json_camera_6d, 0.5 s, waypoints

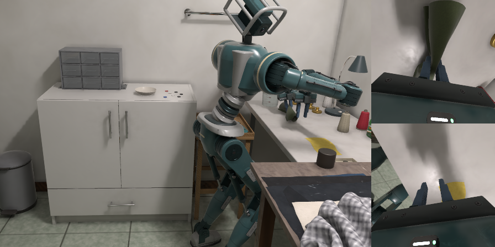R 602 -44 1764, -3 94 35, 100 0 7, 30. L 623 -84 2045, 21 91 35, 98 -22 -1, 13. Base. Camera 1416, 4 -94 -35
{"right": {"position": [0.602, -0.044, 1.764], "rotation": [-0.067, -0.349, 0.935, 0.997, 0.004, 0.073], "gripper": 0.030}, "left": {"position": [0.623, -0.084, 2.045], "rotation": [-0.063, -0.344, 0.937, 0.976, -0.219, -0.015], "gripper": 0.013}, "base": [0.000, 0.000, 0.000]}

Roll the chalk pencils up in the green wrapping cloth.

{"right": {"position": [0.601, -0.044, 1.765], "rotation": [-0.067, -0.349, 0.935, 0.997, 0.004, 0.073], "gripper": 0.030}, "left": {"position": [0.685, -0.090, 2.065], "rotation": [-0.062, -0.347, 0.936, 0.913, -0.399, -0.087], "gripper": 0.009}, "base": [0.000, 0.000, 0.000]}
